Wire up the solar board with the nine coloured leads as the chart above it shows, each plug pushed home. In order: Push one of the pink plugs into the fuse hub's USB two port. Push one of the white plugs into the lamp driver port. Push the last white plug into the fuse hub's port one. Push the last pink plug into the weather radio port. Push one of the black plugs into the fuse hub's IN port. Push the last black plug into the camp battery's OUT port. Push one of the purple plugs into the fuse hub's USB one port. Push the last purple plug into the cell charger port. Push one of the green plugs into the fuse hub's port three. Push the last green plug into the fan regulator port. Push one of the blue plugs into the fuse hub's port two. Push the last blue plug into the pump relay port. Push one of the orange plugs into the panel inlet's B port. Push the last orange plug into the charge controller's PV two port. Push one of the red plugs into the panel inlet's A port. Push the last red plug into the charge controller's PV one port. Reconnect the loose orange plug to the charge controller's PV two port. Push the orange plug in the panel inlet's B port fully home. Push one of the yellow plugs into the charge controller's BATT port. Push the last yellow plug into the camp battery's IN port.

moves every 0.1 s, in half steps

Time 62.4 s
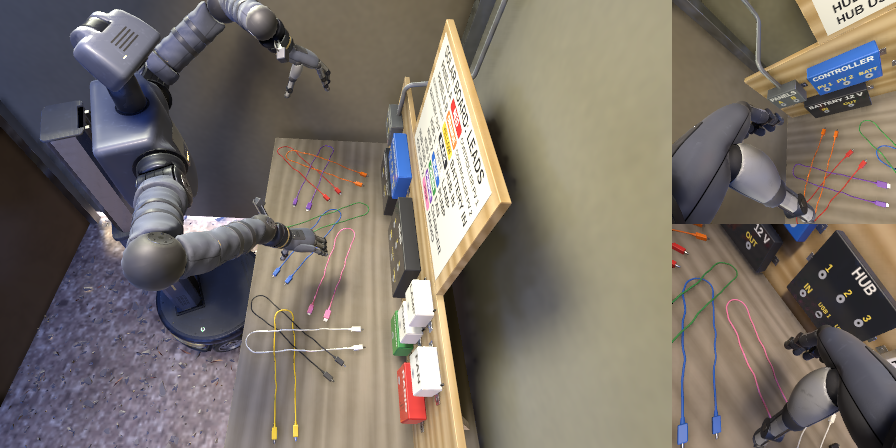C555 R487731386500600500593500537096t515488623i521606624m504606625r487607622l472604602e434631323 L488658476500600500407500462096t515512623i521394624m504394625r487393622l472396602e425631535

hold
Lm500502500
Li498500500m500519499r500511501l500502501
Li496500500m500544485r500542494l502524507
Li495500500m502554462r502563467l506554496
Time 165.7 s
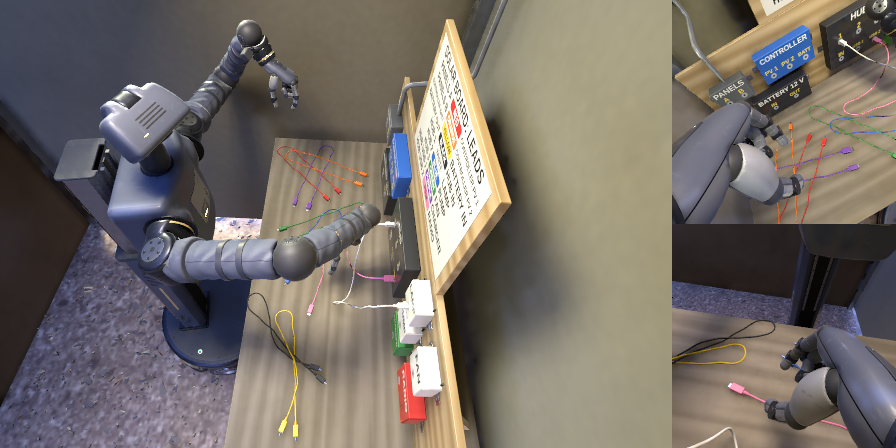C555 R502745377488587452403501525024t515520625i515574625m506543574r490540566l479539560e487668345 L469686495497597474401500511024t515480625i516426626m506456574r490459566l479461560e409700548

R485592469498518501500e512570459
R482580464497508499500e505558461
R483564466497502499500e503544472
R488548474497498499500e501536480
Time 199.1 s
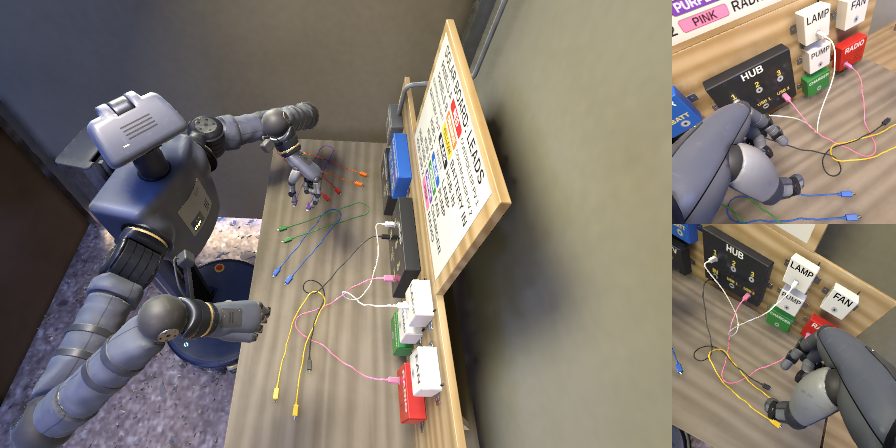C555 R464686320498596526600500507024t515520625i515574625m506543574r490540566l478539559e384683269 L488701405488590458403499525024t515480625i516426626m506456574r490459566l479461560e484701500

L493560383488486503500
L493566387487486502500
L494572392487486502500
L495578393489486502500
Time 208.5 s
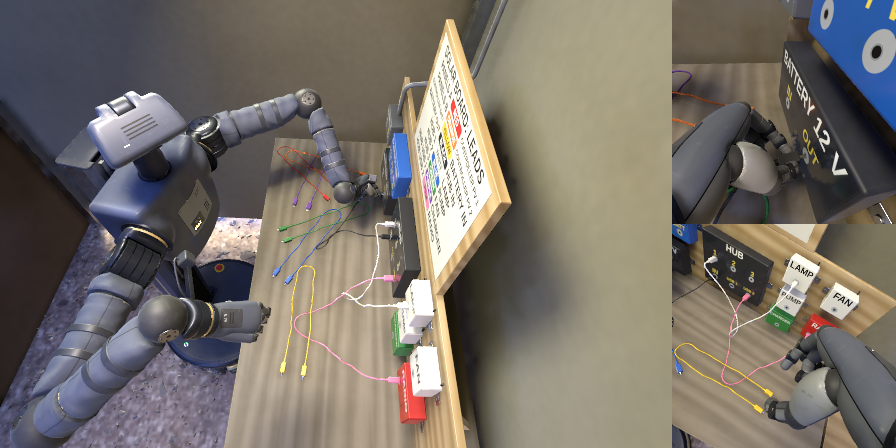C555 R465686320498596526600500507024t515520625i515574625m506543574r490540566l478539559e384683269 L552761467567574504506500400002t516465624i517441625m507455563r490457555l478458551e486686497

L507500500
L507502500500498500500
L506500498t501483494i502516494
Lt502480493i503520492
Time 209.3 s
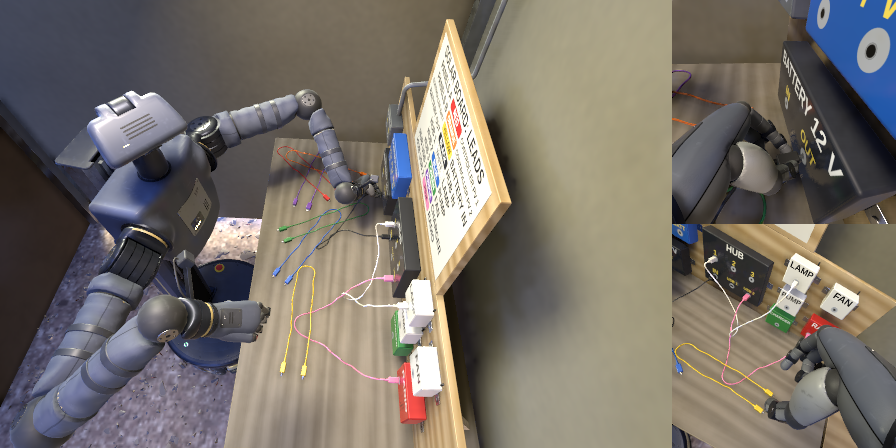C555 R464686320498596526600500507024t515520625i515574625m506543574r490540566l478539559e384683269 L553761467567574505507500400000t516464624i516441625m507455563r490457555l478458551e487686496

L507502500t504469485i506532483
hold
L506502498
L508502497
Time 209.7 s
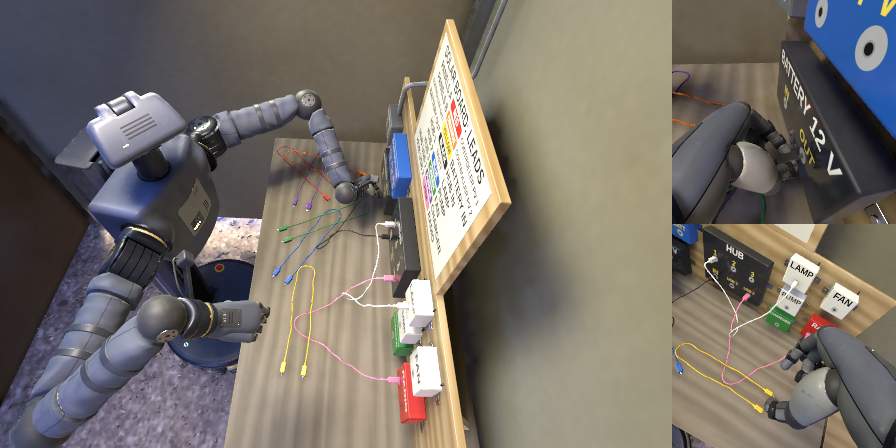C555 R464686320498596526600500507024t515520625i515574625m506543574r490540566l478539559e384683269 L553761467566575504507500400000t516463624i516441625m507455563r490457555l478458551e487686496

hold
L509502496500498500500
L511504495500496500500
L513504494499494498500
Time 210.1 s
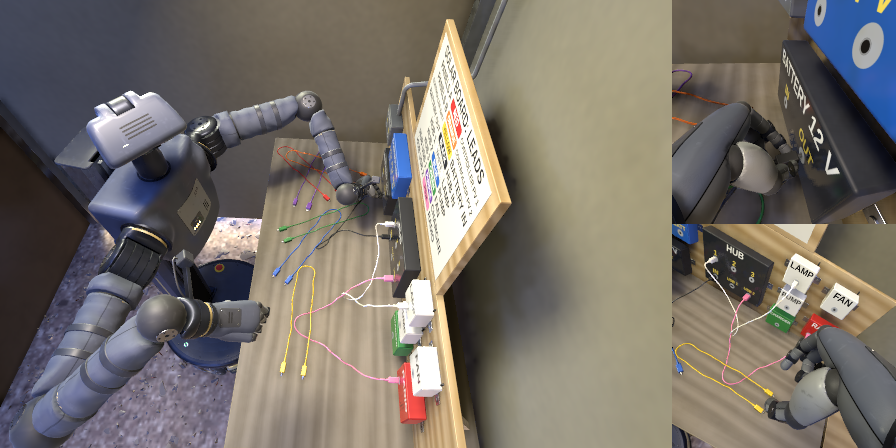C555 R464686320498596526600500507024t515520625i515574625m506543574r490540566l478539559e384683269 L554761467566575506509500400000t516463624i516441625m507455563r490457555l478458551e487687494

L515506493499492498500
L518506491500492500500
L521504491500492500500
R506502498 L522504490499494498500
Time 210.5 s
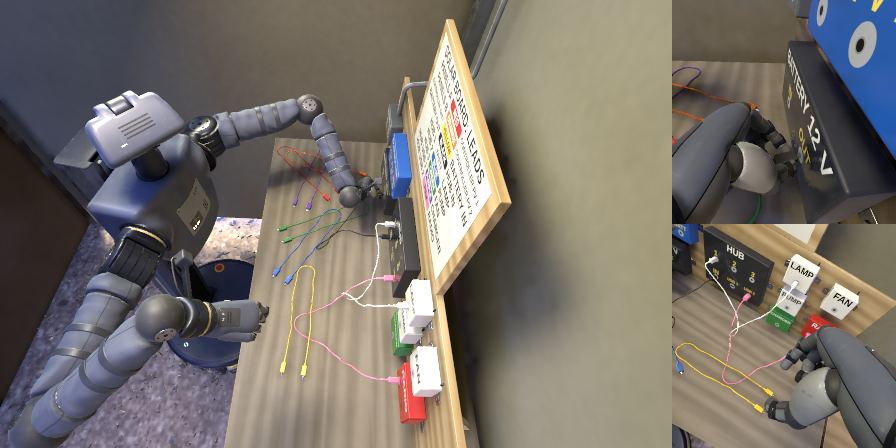C555 R464686320499596526600500507024t515520625i515574625m506543574r490540566l478539559e384683269 L554761467566575511516501401000t515462623i516440625m507455563r490457555l478458551e489688491

R506502498 L523504492499496498500t504470485
L524502494497498499500
L526502493497498499500
L524504494499500498500
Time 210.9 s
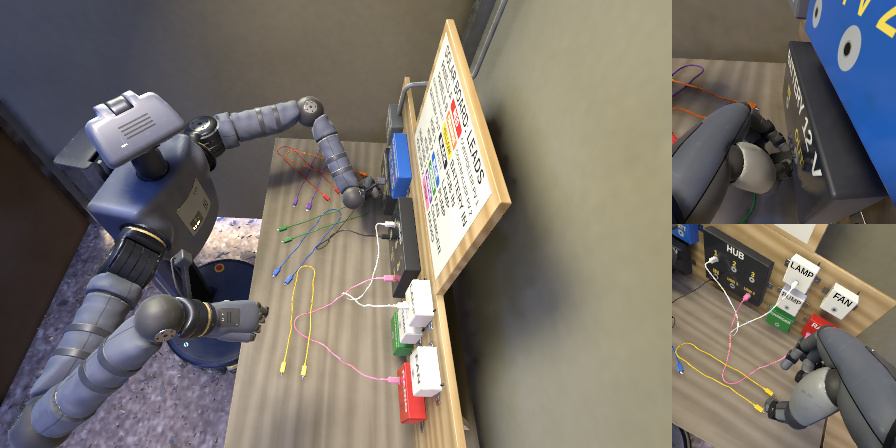C555 R464686320499596526600500507024t515520625i515574625m506543574r490540566l478539559e383683269 L556761466565575513520500402000t511460622i515438626m507455563r490457555l478458551e489688490

L522504493
hold
hold
hold
L508504495
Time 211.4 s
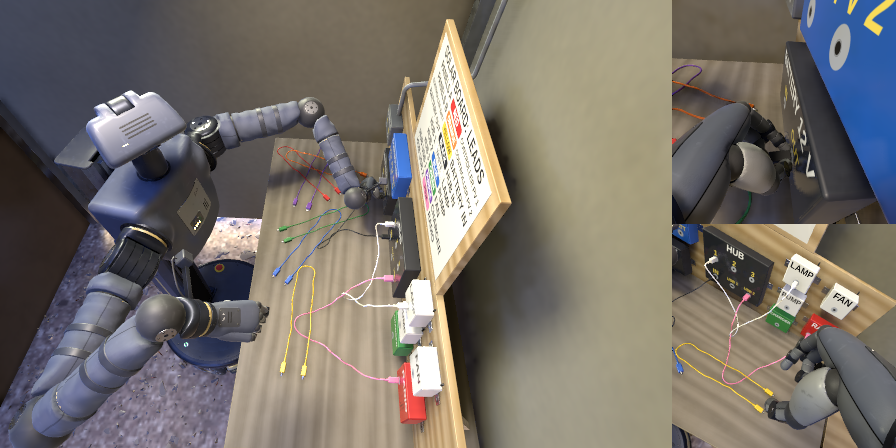C555 R464686320498596526600500507024t515520625i515574625m506543574r490540566l478539559e383683269 L557761466565574513519500402000t510459622i515438626m507455563r490457555l478458551e490688489

L503502498
R504502499 L500502500
L498502501
hold
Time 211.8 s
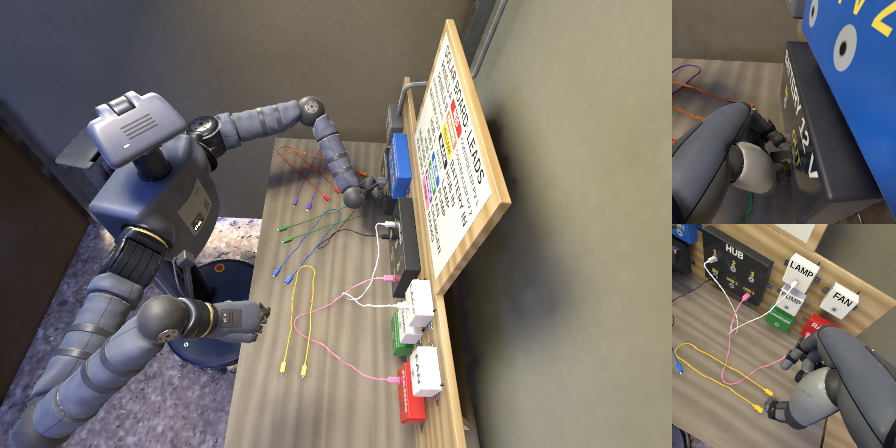C555 R464686320498596526600500506024t515520625i515574625m506543574r490540566l478539559e383683269 L557761467566574512518500402000t511460622i516438626m507455563r490457555l478458551e489688490

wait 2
Lt506480492i504526489
L500500500t502494498i501508498
L500500500t500501500i499499500
Lt500502500i499498500
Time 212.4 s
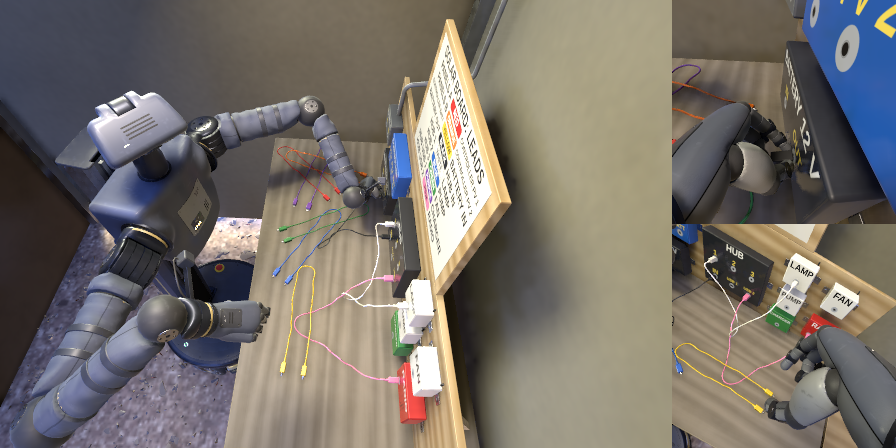C555 R464686320498596526600500507024t515520625i515574625m506543574r490540566l478539559e383683269 L556761467566574512518500402000t511461622i516437626m507455563r490457555l478458551e489688490

Lt500503500i499497500
Lt500505500i499497499r500500501
Lt502516501i499489499m500501505r500501502l500501501
Lt503515502i500491500m500502507r500502506l500502503
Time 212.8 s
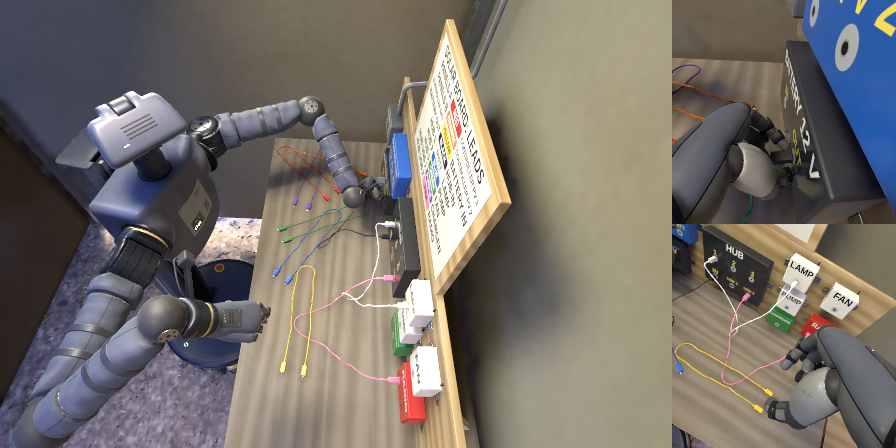C555 R464686320498596526600500507024t515520625i515574625m506543574r490540566l478539559e383683269 L556761467566574512518500402009t511467622i515431626m507455564r490457556l478458551e489688490

Lt505515502i500495500m499502508r500501504l501502506
Lt506512502m499500506r500501506l501501503
Lt507511502r500501505l501502503
Lt508511502r500501504l501501503
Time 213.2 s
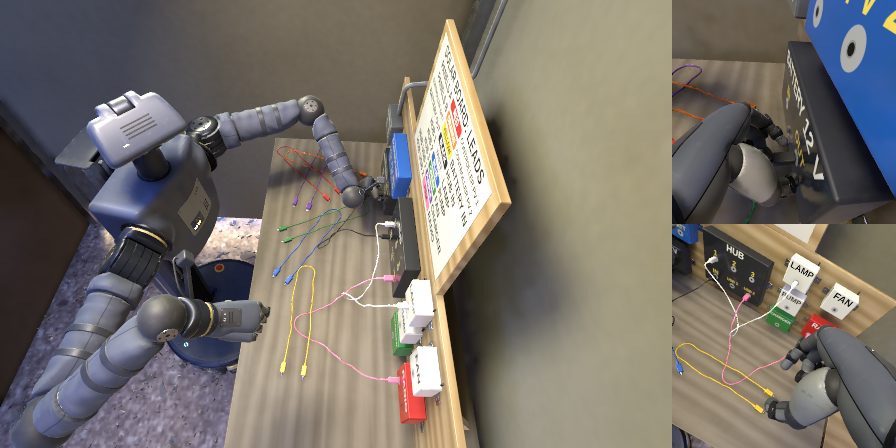C555 R464686320498596526600500507024t515520625i515574625m506543574r490540566l478539559e384683269 L556761467566575512518500402021t511477624i515426626m506457573r490460564l479461556e489688491

L507500496m500500501r500500502l500500503
Lt509509501m500500501r500500501l500500502
L504494495t510509501l500500501
L491476497t511509501
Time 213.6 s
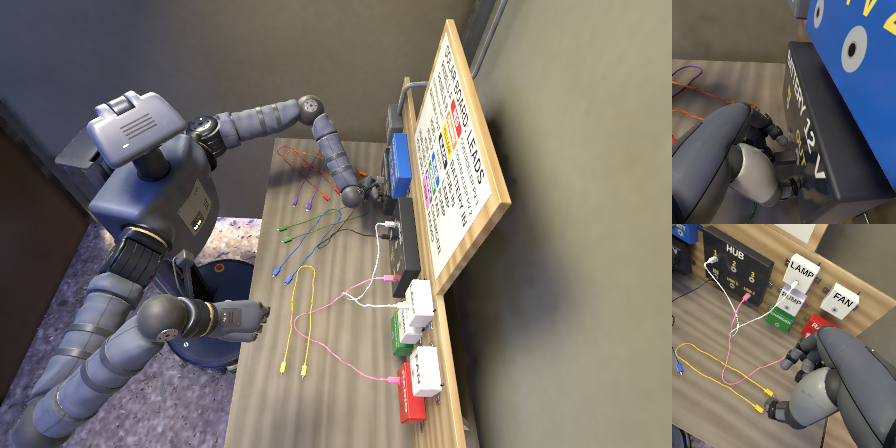C555 R464686320498596526600500507024t515520625i515574625m506543574r490540566l478539559e384683269 L555760467565575512518500402026t513482624i515426626m506457574r490460566l479461559e489688491

L471454500498498501500
L436438501499498506500t509504500
L402434504498500508500t499498500
L385436506499506510500t494494500e462458558
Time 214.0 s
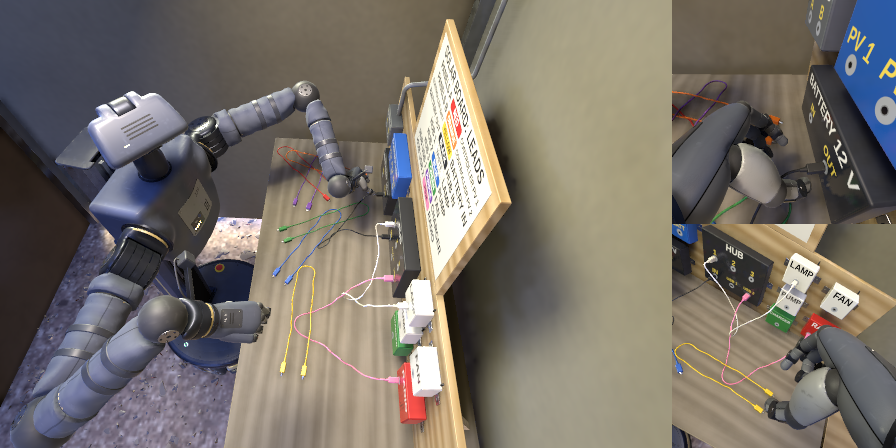C555 R464686320498596526600500507024t515520625i515574625m506543574r490540566l478539559e383683269 L543749467563577511518500402031t522487625i515426626m506457574r490460566l479461559e485681499

L385444506499516510500t494493500e456460560
L408456502499530510500t496496500
L443470501499540510500
L496488501501536509500
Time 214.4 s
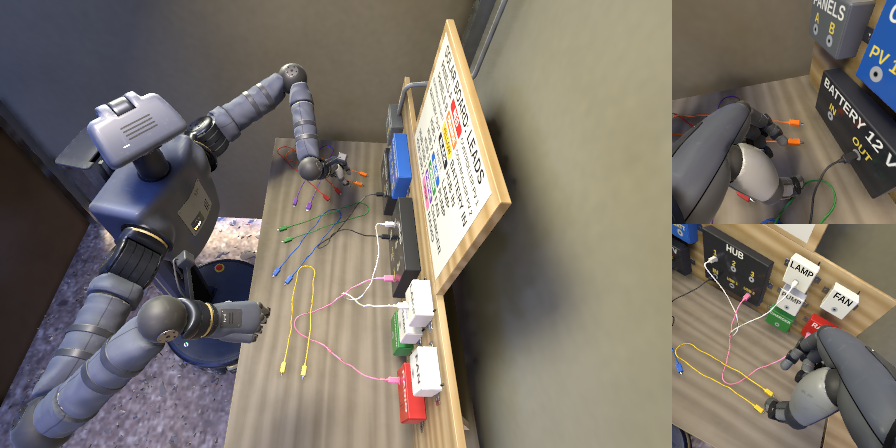C555 R464686320498596526600500507024t515520625i515574625m506543574r490540566l478539559e384683269 L523740467559581498498500400025t515481625i515426626m506457574r490460566l479461559e474674512

L532504501502526506500
L531508499501514502500
hold
hold
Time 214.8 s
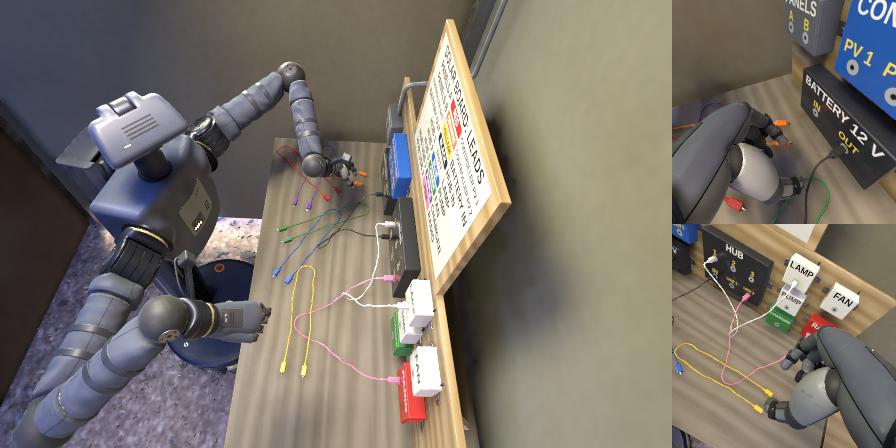C555 R465686320498596526600500507024t515520625i515574625m506543574r490540566l478539559e384683269 L528740466556582492485500401025t515481625i515426626m506457574r490460566l479461559e472675514

hold
hold
hold
hold
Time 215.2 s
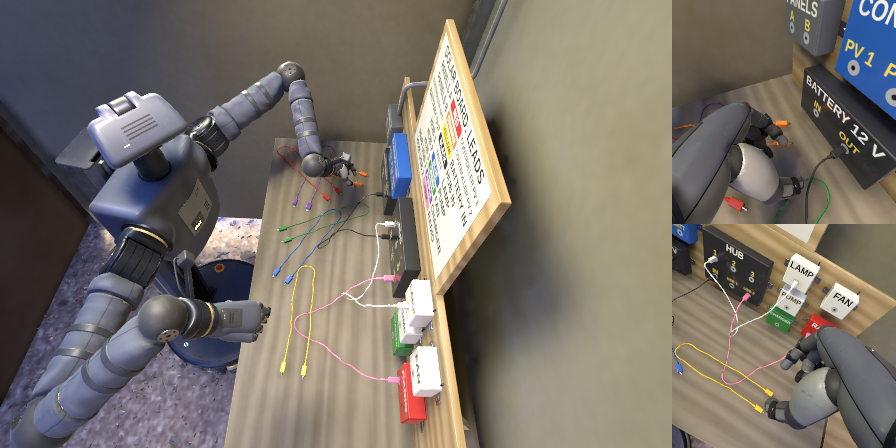C555 R464686320498596526600500507024t515520625i515574625m506543574r490540566l478539559e384683269 L528740467556582492486500401025t515481625i515426626m506457574r490460566l479461559e472675514

R500500500 L502500499498500501500
hold
L500500500
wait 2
B500500493
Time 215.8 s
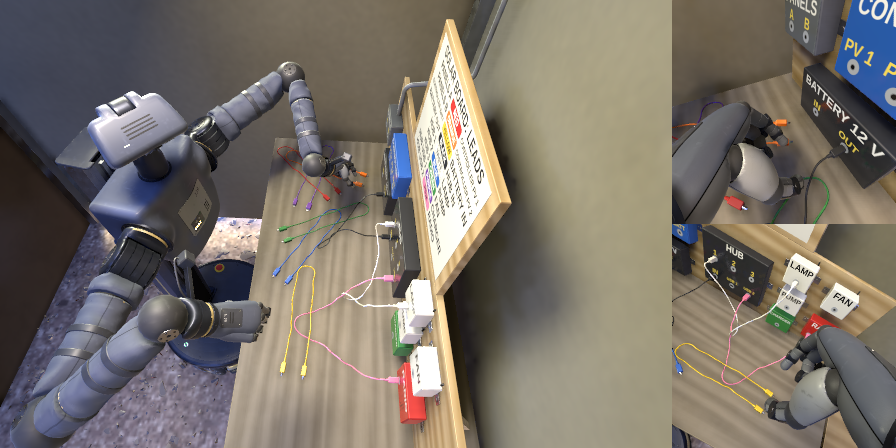C555 R464686320498596526600500507024t515520625i515574625m506543574r490540566l478539559e384683269 L528740466556582491486499401025t515481625i515426626m506457574r490460566l479461559e472675515

B500500478
R499500498 L499500498 B500500460
L499498496 B500500450
R497500495 B500500450
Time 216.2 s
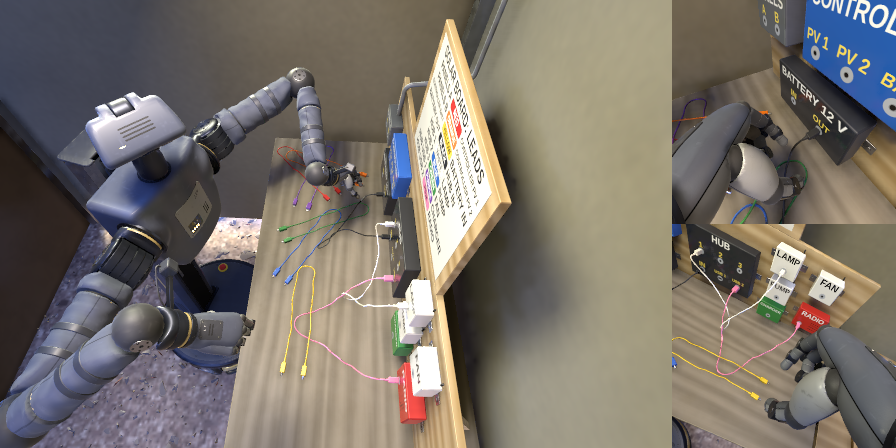C555 R457686314500597526600500499024t515520625i515574625m506543574r490540566l478539559e370683270 L532741455555582487478499403025t515481625i515426626m506457574r490460566l479461559e482675505

L499500498 B500500461
B500500480
L501502504
R503500505 L502502506500500500500
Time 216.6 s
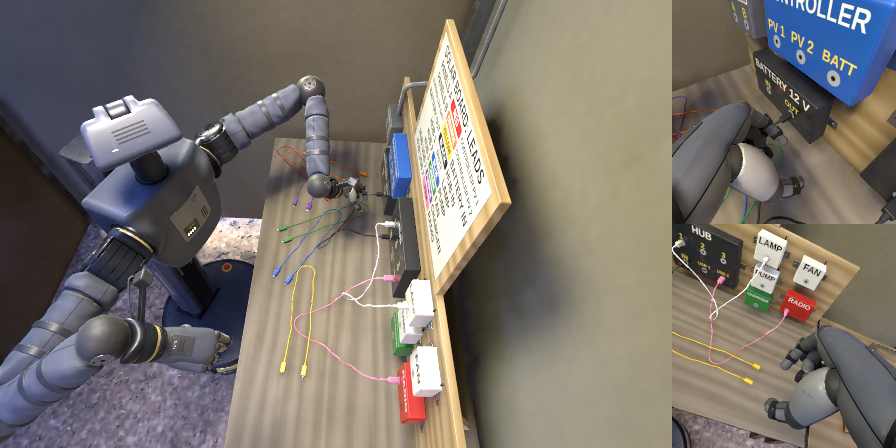C555 R447686307503596526599500489024t515520625i515574625m506543574r490540566l478539559e359683271 L535740440554582482469500405025t515481625i515426626m506457574r490460566l479461559e489675497

hold
hold
L499498498
hold
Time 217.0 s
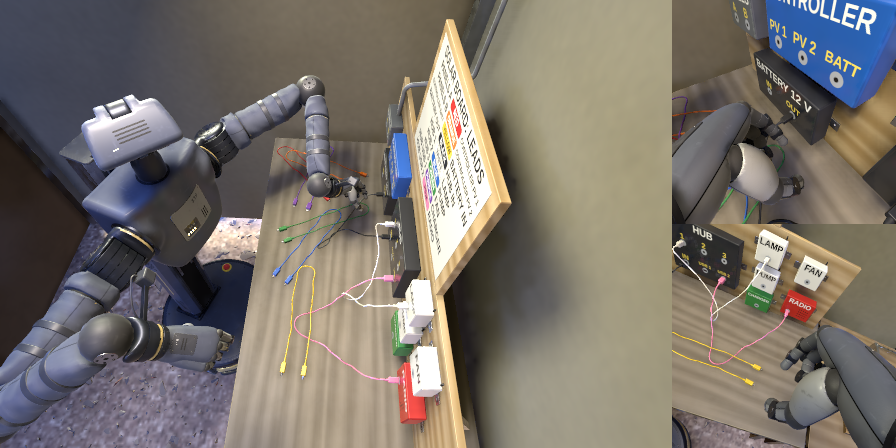C555 R448687308503596526599500490024t515520625i515574625m506543574r490540566l478539559e360683271 L535740441554582482469500405025t515481625i515426626m506457574r490460566l479461559e489675498

hold
L486500497502486503500
L468502492503470508500
L454502487500456512500
